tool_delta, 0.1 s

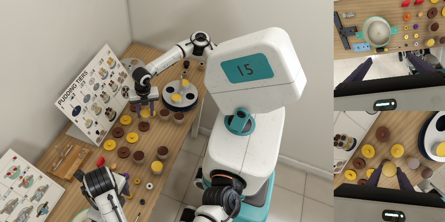R -97 1032 749, 0 100 -1, 98 0 18, 52. L -157 862 239, 0 100 0, 38 0 92, 128. Base. Camera 1123, 0 80 60, 100 -1 0

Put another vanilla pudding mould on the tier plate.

R548510496500501497490 L500500500 B500500500
